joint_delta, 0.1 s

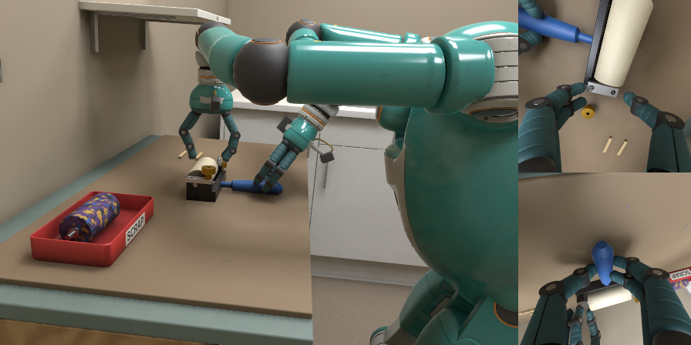R joints 111 28 -91 121 52 -76 33, 397 93 35, 51 24 -83, -11 97 21, 18, tips 0 -19 145, 12 18 146, -12 14 144. L joints 97 35 -63 80 -95 98 84, 529 44 69, 0 1 -100, 94 35 0, 54, tips 0 36 145, 12 -35 147, -12 -34 146. Torso joints 452. Base. Camera 254 934 309, 17 -94 -29, -98 -20 7

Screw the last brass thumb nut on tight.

R500500500500500501500485t500510497i500489496m500494498 L513498504502503508538491t500496500i500504500m500505500
